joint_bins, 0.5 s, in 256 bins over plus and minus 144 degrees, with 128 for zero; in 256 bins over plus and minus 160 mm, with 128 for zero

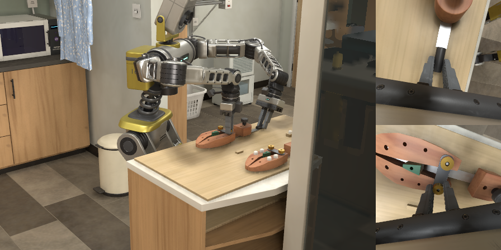R joints 105 49 -109 120 -85 78 -113, 375 -181 61, 0 0 -100, -2 100 0, 19. L joints 92 23 -105 81 -62 65 -70, 458 22 25, -20 -37 -91, -88 48 0, 17. Torso joints 376. Base. Camera 897 -1921 712, -35 88 -33, 93 37 1

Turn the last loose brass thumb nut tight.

128 128 127 128 128 127 181 0 128 128 128 128 128 128 128 27 130 128 128 128
